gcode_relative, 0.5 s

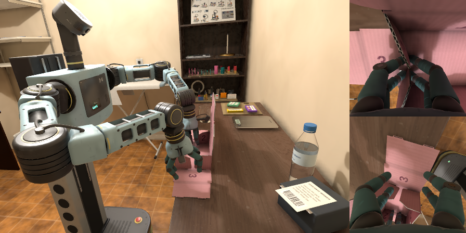R 494 -179 861, 17 18 -97, -95 -24 -21, 64, tips 19 -40 131, 19 39 131, -19 40 131, -19 -39 131. L 502 86 819, 12 0 -99, 0 -100 0, 0, tips 20 8 130, 19 -6 130, -19 -9 130, -19 5 129. Base. Camera 566 -741 1270, -16 92 -36, 99 15 -7

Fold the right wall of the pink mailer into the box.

T1 G91 G1 X-50.9 Y-46.6 Z-8.7 A-15.4 B-5.6 C40.1 S74.5
T1 M100 (thumb) 0.0 -4.7 -0.1
T1 M100 (index) 0.0 3.8 0.0
T1 M100 (middle) 0.0 2.9 -0.1
T1 M100 (ring) 0.0 -4.2 0.1
